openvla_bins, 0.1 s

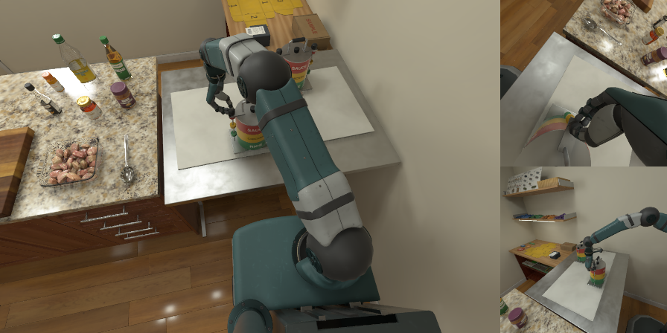R -82 -225 903, 60 42 68, -80 22 56, 9, tips 16 37 123, 24 60 125, 6 63 125. Base. Head -4 62. Camera 934, 0 -47 -88

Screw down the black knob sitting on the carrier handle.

128 127 128 128 148 165 16 128 128 128 128 128 128 128 128 128 128 128 128 128 128
